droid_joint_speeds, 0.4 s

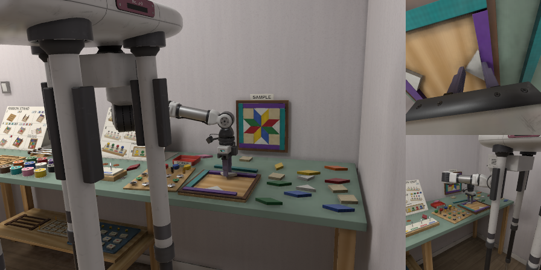R joints -33 90 103 113 95 78 9, 651 -172 37, -1 0 -100, 100 1 -1, 37. Torso joints 664. Base. Camera -584 -583 479, 90 38 -21, 38 -93 -4

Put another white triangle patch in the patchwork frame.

[0.00, 0.00, 0.00, 0.00, 0.00, 0.00, 0.00, 0.53, 0.000, 0.000, 0.000, 0.000]
